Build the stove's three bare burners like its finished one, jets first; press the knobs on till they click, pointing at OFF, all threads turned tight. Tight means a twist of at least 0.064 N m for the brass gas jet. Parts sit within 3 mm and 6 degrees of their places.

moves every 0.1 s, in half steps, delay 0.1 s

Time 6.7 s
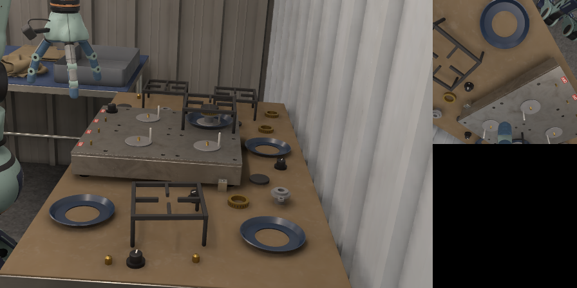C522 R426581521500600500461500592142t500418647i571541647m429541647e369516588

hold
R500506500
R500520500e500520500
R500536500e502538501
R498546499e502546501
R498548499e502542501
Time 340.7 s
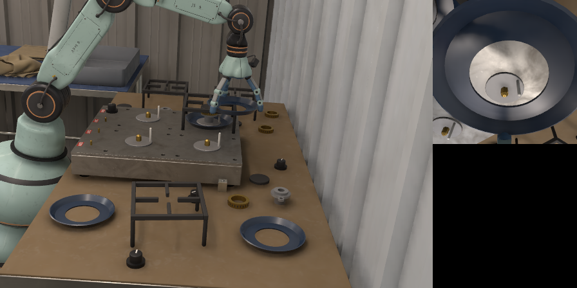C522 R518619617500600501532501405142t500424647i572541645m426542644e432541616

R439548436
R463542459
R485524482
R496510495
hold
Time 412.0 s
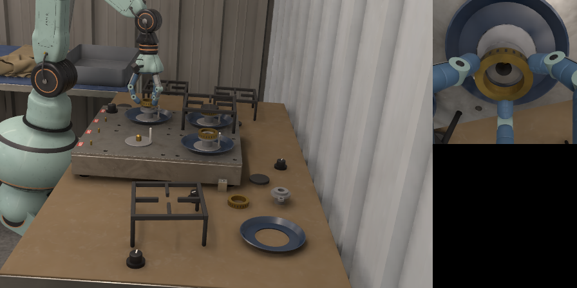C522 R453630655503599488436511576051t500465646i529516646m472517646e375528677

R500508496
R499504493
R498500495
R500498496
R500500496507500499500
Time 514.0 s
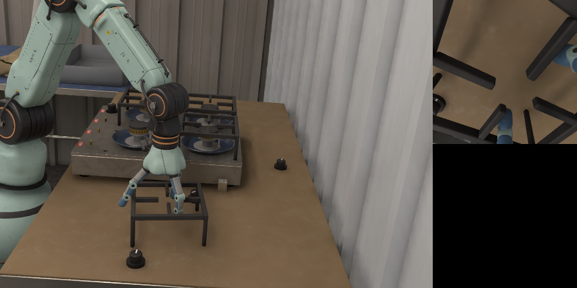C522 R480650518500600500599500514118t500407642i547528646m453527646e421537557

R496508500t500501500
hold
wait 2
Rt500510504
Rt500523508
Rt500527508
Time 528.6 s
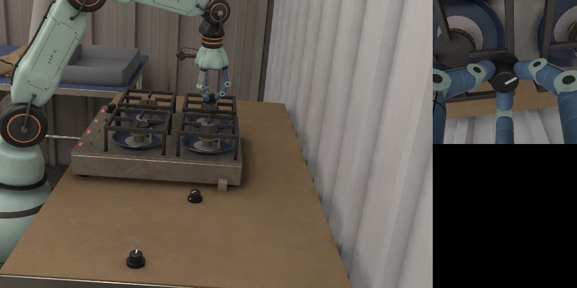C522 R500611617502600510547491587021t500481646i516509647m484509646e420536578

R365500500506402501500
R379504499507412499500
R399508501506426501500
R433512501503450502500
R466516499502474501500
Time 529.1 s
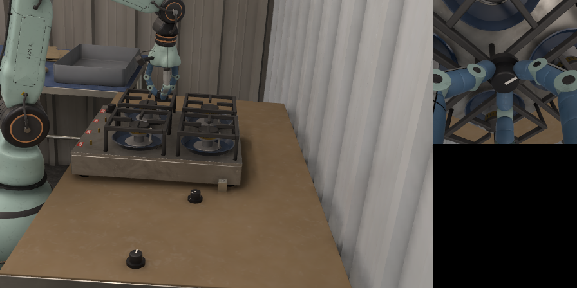C522 R466612618494599512465486593021t500481646i516509647m484509646e397529567

R488512500502490501500t500514493i483489490m516491491
R497506501t500511495i486491492m513493493
hold
R500500500t500512495
B499500500
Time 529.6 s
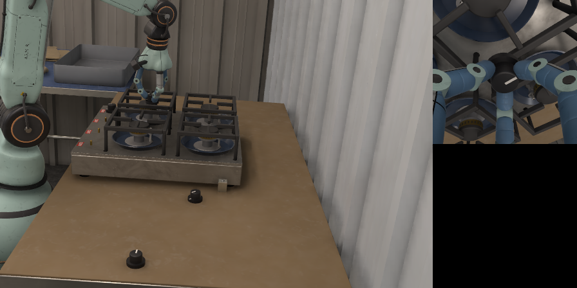C522 R461615618492599513454485588022t500481646i516509647m484509646e395529566

B491500500
B477501500
R493498501500500500500 B462501500
B451501500
B447501500
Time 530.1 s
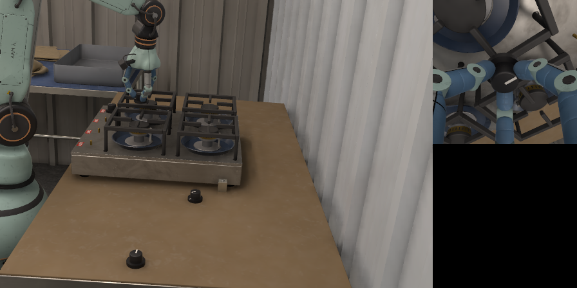C522 R449615618492599513454485588022t500481647i516509647m484509646e386529566

B451501500
B461501500
B475500500
hold
hold
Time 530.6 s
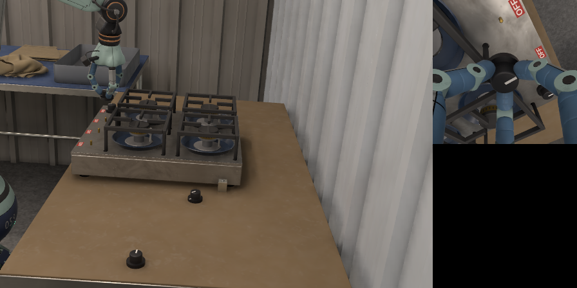C522 R427614619492599513454485588022t500481647i516509647m484509646e362529567

hold
hold
Rm512492493
hold
hold
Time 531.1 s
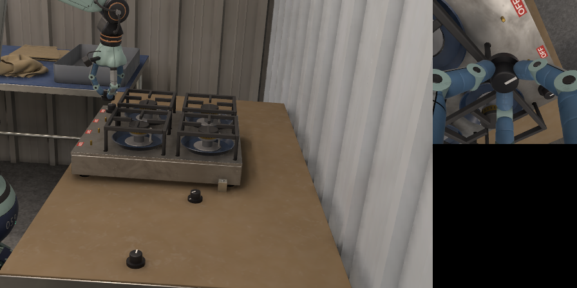C522 R428614618492599513454485588022t500480647i516509647m483509646e362529567

R490504494
R477512487
R470536483
R472562484
R483574490
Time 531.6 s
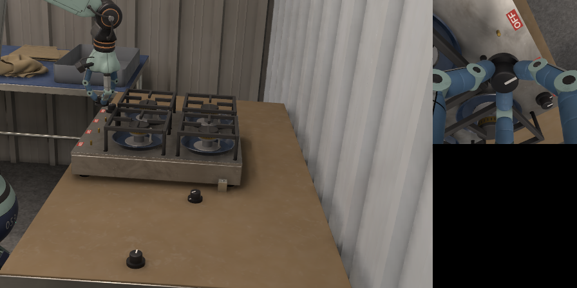C522 R423620616492599513454485588022t500480647i516509647m483509646e359528565

R493570496t500514493i484489491m515492492
R500546500t500516492i482488489m517490491
R500524500t500517492i480487488m518489490
R500510500t500514493i483489490m515491492
Rt500512495i486490493m512492494
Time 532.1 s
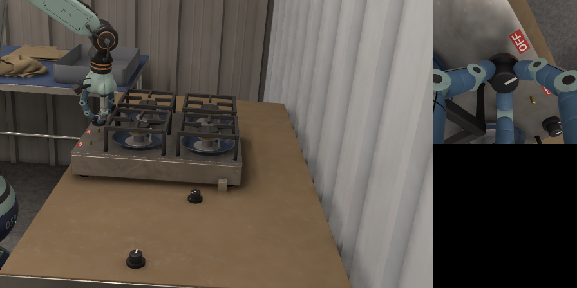C522 R422634615492599513454485588021t500481646i515509647m483509646e363529567

hold
hold
Ri486490492m513493494
hold
R500504500498500499500
R499510497497502498500
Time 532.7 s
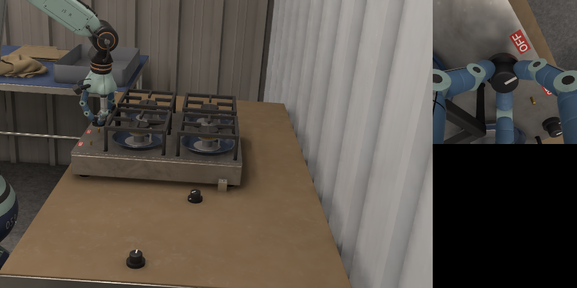C522 R422634615492599513454485588022t500480647i516509647m483509646e363529567

R499512497497502498500
R498510499497502498500
R498510499
R500512500
R500512500
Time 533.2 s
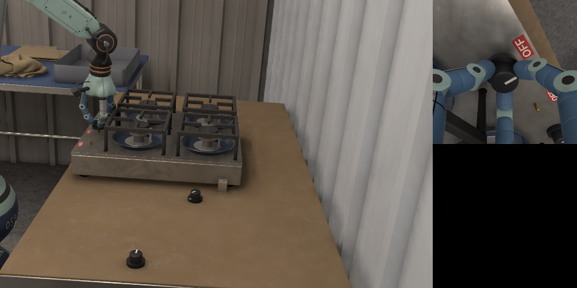C522 R422636614494599510455488589022t500480647i516509647m483509646e364529567

R500510500
R500510500
R500510500
R500510500
R500512500
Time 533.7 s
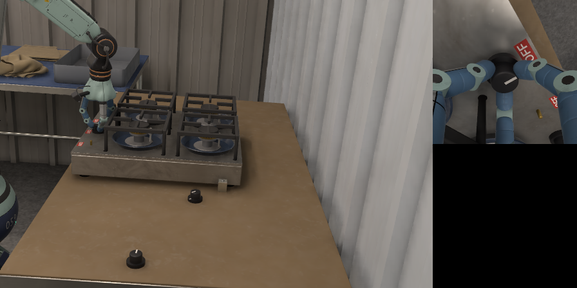C522 R422640615493599510456488589022t500480647i516509647m483509646e365529568

R500514500t500513494i485490491m514492493
R500516500t500514493i483488490m516490491
Rt500516492i481487489m517489490
Rt500515493i479487488m519488489
hold
hold
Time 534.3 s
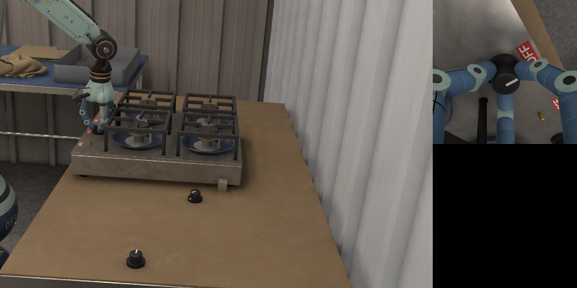C522 R422641614494599510456488589021t500482645i515510646m484510646e366529569

R500502500
R500492500
R501492498
R501492498t500514494i481488489m518490490
Rt500516493i479487487m520489489
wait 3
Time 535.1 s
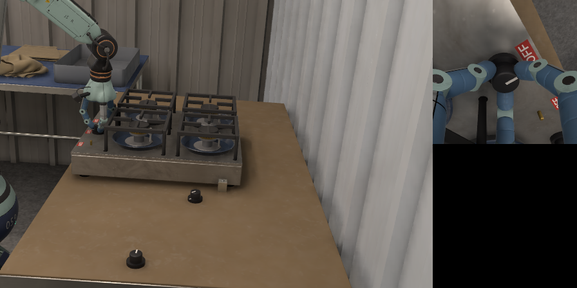C522 R422640614493599510455488589021t500482646i515510647m483510646e366529569

R500500500
hold
hold
hold
R500500500
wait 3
Rt500511495i485490492m514492493
Rt500503499i495497498m504497498
Rt500499500i501501500m499501500
Rt500497500i503502500m497502500
Rt500495500i505503500m496502500
Rt500493499i506503499m495503499
Rt500496500i504502500m497501500
Ri502500500
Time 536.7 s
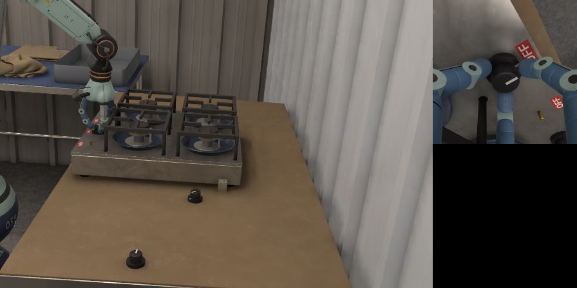C522 R422640615494599510456488589033t500475647i521513647m479513647e366529569

hold
hold
R500482500t500493500i506503500m494504500
R501460498t500491500i508504500m492504500
R502432497
R505410491499504502500
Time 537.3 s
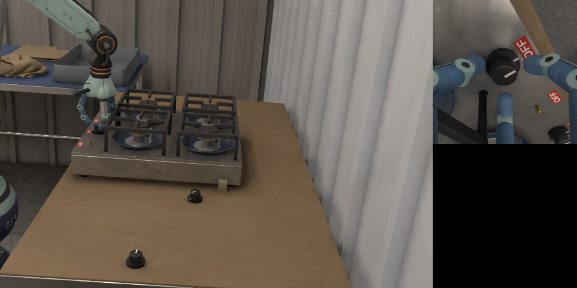C522 R422636614494599510456488589047t500468647i527515647m473516647e363529567

R513414468499514502500m499501500
R522434441496526503500
R533464408494538503500
R543488387494548503500
R547500375494554503500
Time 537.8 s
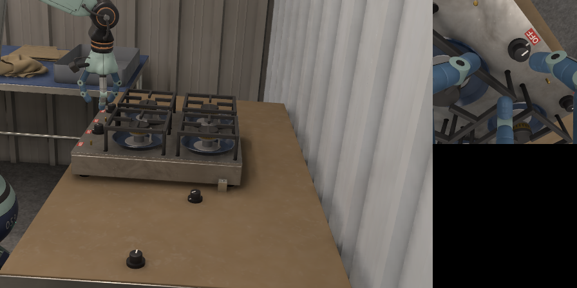C522 R427617601494599509473489596054t500465647i530517647m470517647e354528564

R549502372492556502500
R550502370492556502500
R547502371492556502500
R548502369492556502500
R549502367492556502500
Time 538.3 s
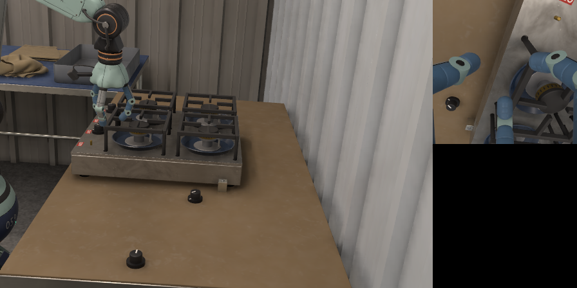C522 R439616567495600508525493597054t500465647i531517647m470517647e359528570

R548504369491556500500
R549506367491556500500
R548516369493556501500
R548534369493556501500
R548558369493556501500
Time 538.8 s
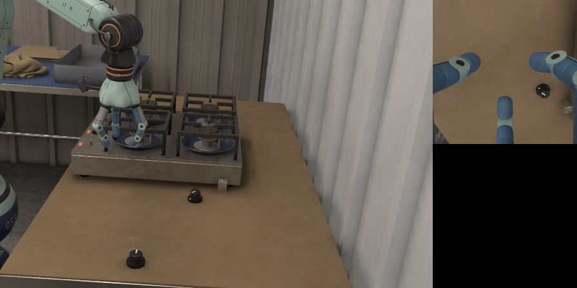C522 R452618531497600505570498571054t500465647i531517647m470517647e378532564

R549580367494556499500
R549592367494556499500
R547594371494556499500
R543590382495552497500
R537580401495542497500
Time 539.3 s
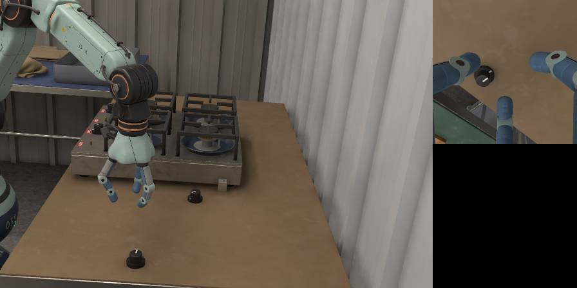C522 R465638495498600502597501526054t500465647i531517647m470517647e401547544

R524556433495528497500
R511532465497516498500
R502514488
R502504497
hold
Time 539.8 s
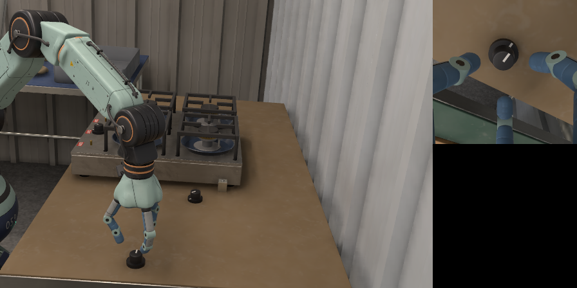C522 R470650480499600500600500503054t500465647i531517647m470517647e409558533

hold
R499510502500476500500
R497518501500452500500
R497522501500444500500
R497522501498446499500
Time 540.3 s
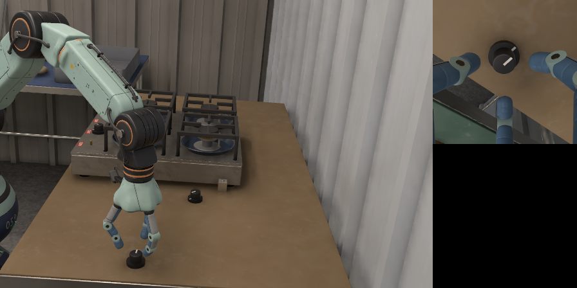C522 R470653480500600500597500526054t500465647i531517647m470517647e409559533

R499528502500468500500
R500532500500490500500
R500526500
R500516500
hold
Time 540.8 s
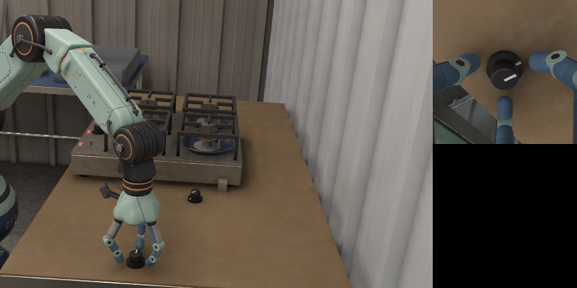C522 R470660480500600500589500545054t500465647i531517647m470517647e410561532

hold
hold
Rt500505500i495497500m505497500
hold
Rt500505500i495497500m505497500
Rt500505500i495497500m505497500
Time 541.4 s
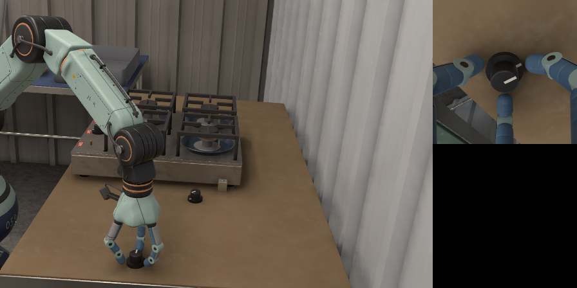C522 R470660480500600500589500545045t500469647i527515647m474515647e411561532

Rt500505500i495497500m505497500
Rt500505500i495497500m505497500
Rt500505500i494497500m505497500
Rt500505500i494497500m505497500
Rt500505500i494497500m505497500
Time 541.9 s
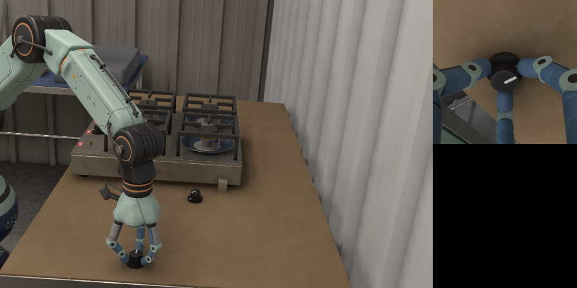C522 R470660480500600500589500545028t500477647i519511647m481511647e411561532

Rt500505500i497498500m505497500
Rt500503499i494497497m504497498
R500502500t500509496i487492493m512493494
Rt500512494i483490490m516491491
hold
Rt500513494i481489489m518490490
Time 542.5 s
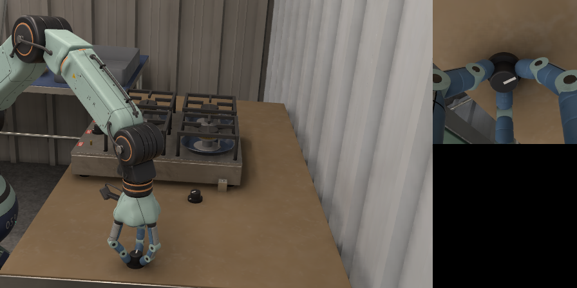C522 R470660480500600500589500545024t500480647i518510648m483509647e411561532

Rt500514493i479488487m520489488
Rt500515492i477487486m522488486
hold
hold
R500490500
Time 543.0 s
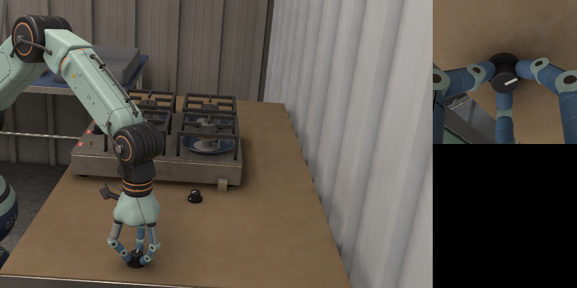C522 R470660480500600500589500545023t500481646i517511648m483510647e411561532

R498472503500498500500
R492438518500492500500t500512495i481488488m519490489
R483408539500484500500t500510496i484490491m516491491
R468394569500470500500i483489490m517491491
R455392596500458500500t500513494i483490490m517490490
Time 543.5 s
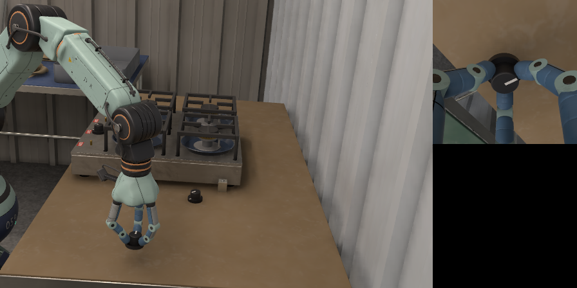C522 R468648484500600500586500550022t500481646i516510647m484509647e406554537

R450392614502452501500t500515493i481489489m519489489
R446396621502448501500i480488488m520488488
R445412623502448501500t500516492
R444432624502446501500
R445462623502446501500
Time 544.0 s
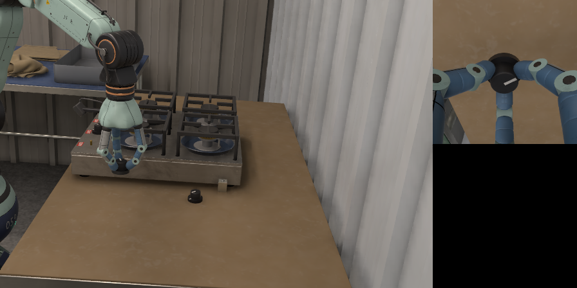C522 R455620515501600499556500583021t500481646i516509647m484509647e383534560

R445486623502448501500
R445498623503448502500
R445500623503446502500
R445500623502446501500
R445502623502446501500
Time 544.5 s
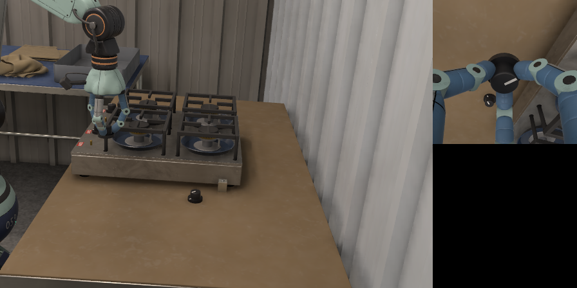C522 R440615548501600500509500600021t500481646i516510647m484509647e359528572

R445506623502446501500
R446516621502448501500
R453538609503454502500
R461560590504462500500
R474570559503474499500i481488489m519487488
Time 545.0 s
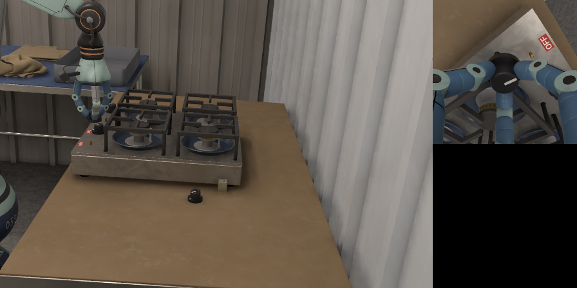C522 R426619581501600499461501592021t500481646i516510647m484509647e344528565

R487568532502486501500
R495548513
R500526504
R500510500t500514493i484490491m516489490
Rt500511495i488492494m513491493
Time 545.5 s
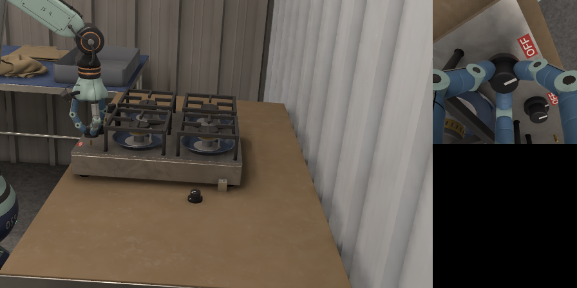C522 R422634590501600500450500587021t500481646i515509647m483509647e350528564

R500500500
Rt500512495
hold
R500504500503500499500
R497510501506500501500
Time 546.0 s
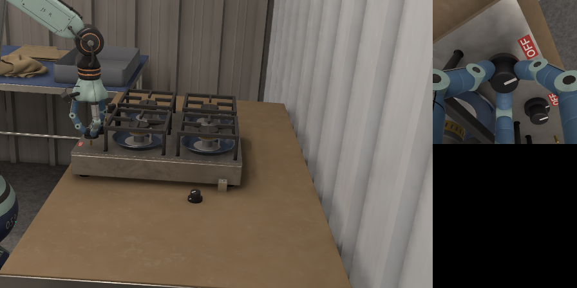C522 R422634589501600501450500587022t500480646i516510647m483509647e350528564

R497512501506498501500
R500510500504498500500
R500510500
R500512500
R500512500
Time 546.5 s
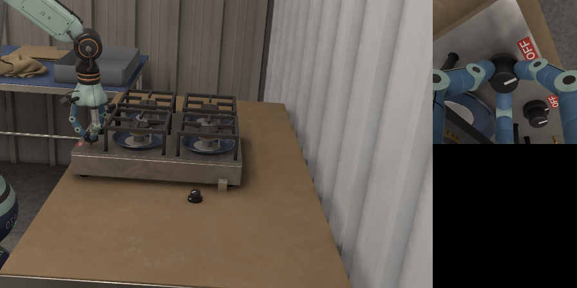C522 R422637590500600505449496586022t500480646i516510647m483509647e351528565

R500510500
R500510500
R500510500
R500510500
R500512500
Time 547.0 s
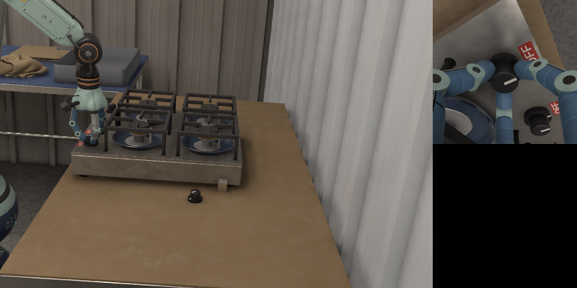C522 R422640590500600505449496586022t500481646i516510647m483509647e353528566

R500514500t500514493i486490492m514489491
R500516500t500516492i484489491m516488490
R500516500t500515493i479488488m521489488
R502500501i480488488
R500500500
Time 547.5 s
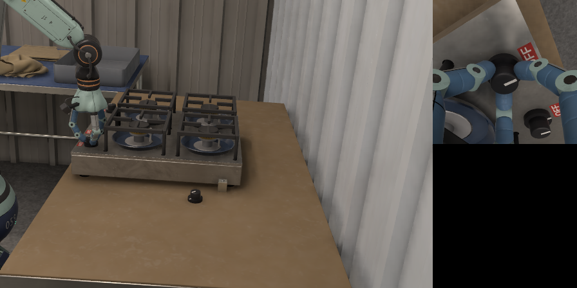C522 R421640590500600505449496586021t500481646i516510646m483509646e353528566

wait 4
Rt500514493i481488489m520489488
R500498500t500510496i486491493m515492492
R500496500
Ri485490492m516491492
Rt500513494i483489490m518490490
Rt500515493i481488488m520489488
Ri480488488m521488488
hold
hold
Rt500508497i490493495m511494495
Rt500501500i500500501m500500499
Rt500498500i502501500m498501500
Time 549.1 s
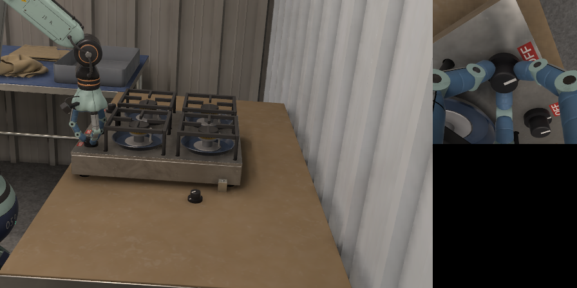C522 R422640590500600505449496586022t500480646i516510646m483509647e353528566

Rt500496499i503502499m497502499
Rt500495500i505503499m495503500
Ri505502500m496503500
hold
hold
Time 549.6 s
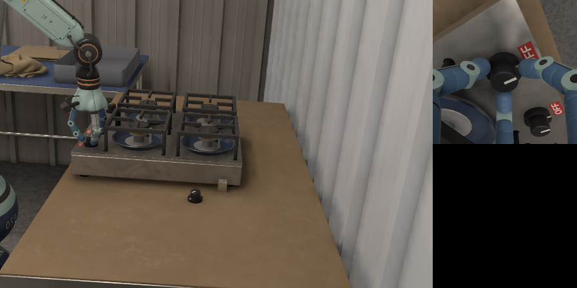C522 R422640590500600505449496586034t500475646i521513646m478512647e353528566

hold
hold
R500488500t500491500i508505500m493505500
R500470500
R501438498500502500500
R506414497500504500500
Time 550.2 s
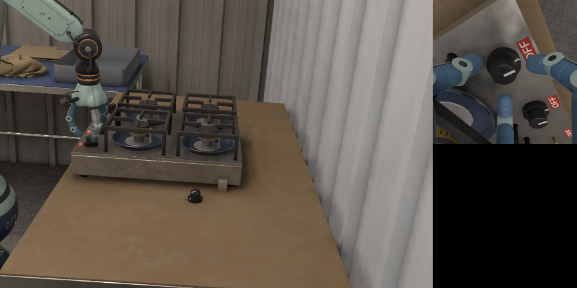C522 R422637590500600505449496586048t500468647i528516647m472516647e351528565

R527414488499512502500
R554428478499524502500
R584458465498540503500
R607486452498552503500
R622500447497558501500
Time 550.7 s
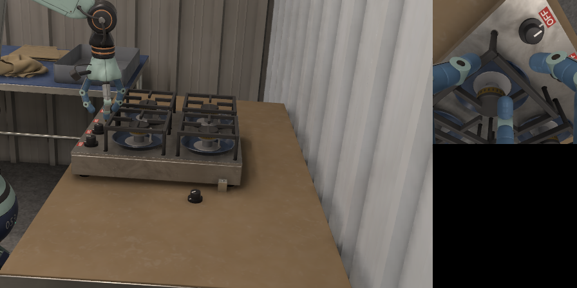C522 R435617583500600504471496596053t500465647i530518647m470518647e351528567

R625506444497560501500
R623520445497560501500
R625536444496562500500
R625560444496562500500
R624580443496562500500
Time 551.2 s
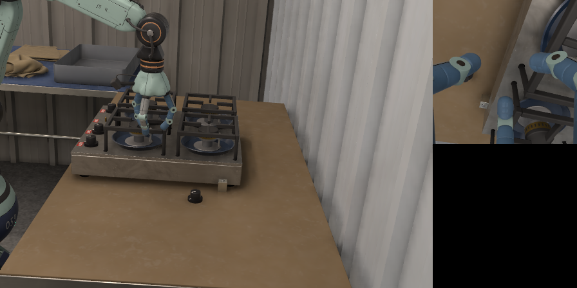C522 R469622568499600502528498596054t500465647i530518647m470518647e382533570

R617590447497558498500
R608592451497552496500
R582586464499540497500
R552574477498526499500
R525550489
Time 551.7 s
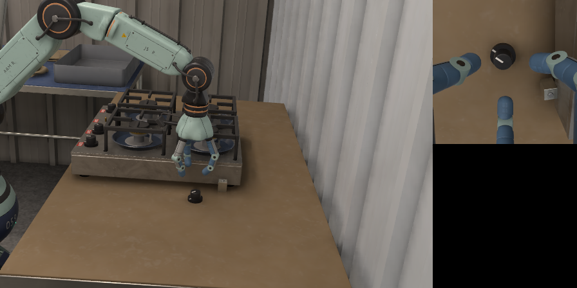C522 R496645556499600501568500574054t500465647i530518647m470518647e413552565

R509528496499504497500
hold
R500504500
hold
hold
R500518500t500505500i496497500m505497500
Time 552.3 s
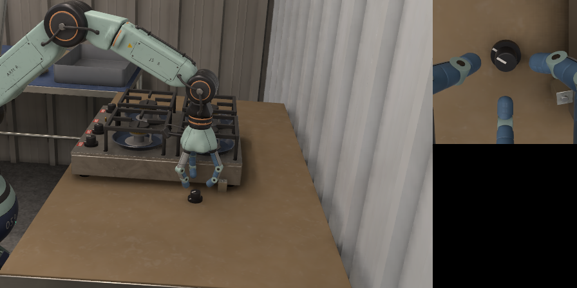C522 R498651555500600500570500571054t500465647i530518647m470518647e417557564

R501534503
R501540503t500505500i496497500m505497500
R500536500t500505500i496498500m505497500
R500526500t500505500i496498500m505497500
R500516500t500505500i496498500m505497500
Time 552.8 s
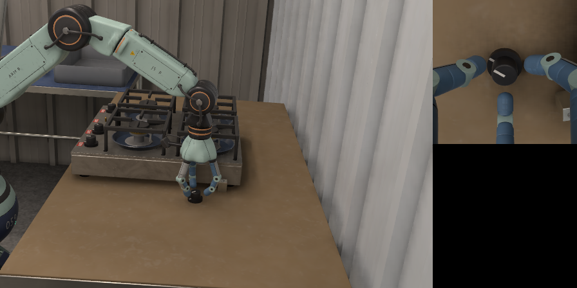C522 R498658555500600500570500571041t500472647i526514647m476514647e420559564

R500508500t500505500i496498500m505497500
Rt500505500i496498500m505497500
Rt500505500i496498500m505497500
Rt500505500i496497500m505497500
Rt500499500i496497500m501499499
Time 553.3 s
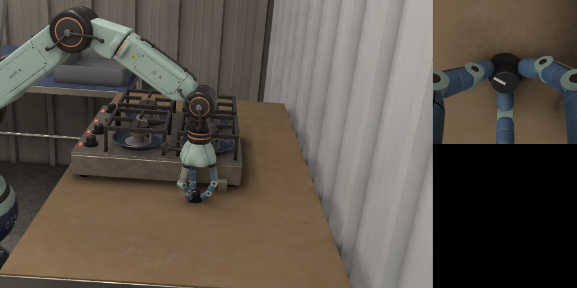C522 R498661555500600500570500571026t500479647i520511647m483511647e420560564

Rt500502499i498499499m503497498
Rt500508496i491495495m511493494
Rt500514494i486493492m517490491
Ri486492493
hold
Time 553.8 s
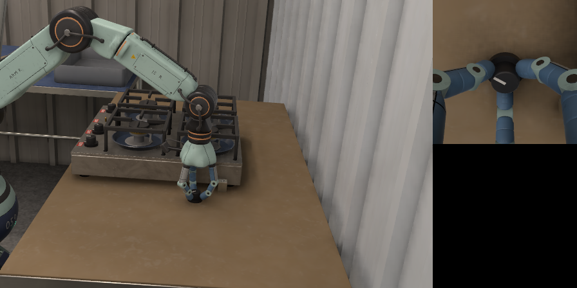C522 R498661555500600500570500571024t500481646i518510646m483510647e420560564

hold
R500488500
R500470500
R500438500
R496412503
